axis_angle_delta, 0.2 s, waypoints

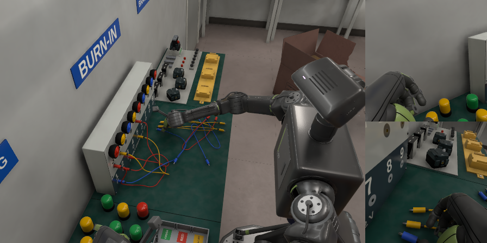R 596 -374 30, 44 -4 -90, -8 -100 1, 10, tips 17 29 106, 18 65 108, 6 43 74, -10 40 67, -21 39 59. L 563 303 238, 23 -51 -83, -95 8 -31, 10, tips 18 -30 106, 18 -65 108, 6 -44 74, -10 -40 67, -21 -39 59. Base. Camera 294 647 1030, 15 -73 -67, -98 -20 1

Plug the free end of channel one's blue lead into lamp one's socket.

right position: 0.4 0.1 -0.2; rotation: -1.00 0.09 0.00 1.1; gripper: 1.0; thumb: 0.0 0.0 0.0; index: 0.0 0.0 0.0; middle: 0.0 0.0 0.0; ring: 0.0 0.0 0.0; little: 0.0 0.0 0.0
left position: 0.0 0.0 0.0; gripper: 1.0; thumb: 0.0 0.0 0.0; index: 0.0 0.0 0.0; middle: 0.0 0.0 0.0; ring: 0.0 0.0 0.0; little: 0.0 -0.1 0.0
base: 0.0 0.0 0.0
